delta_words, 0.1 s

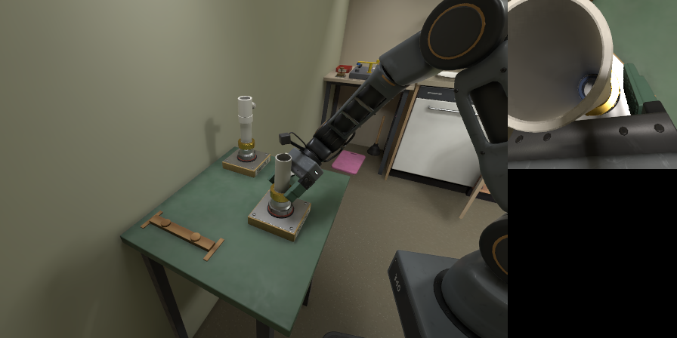R 70 405 523, -69 63 -36, -46 0 89, 70. Camera 513, -1 55 84, 100 1 0

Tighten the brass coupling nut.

R down 1 away 1 ccw 28
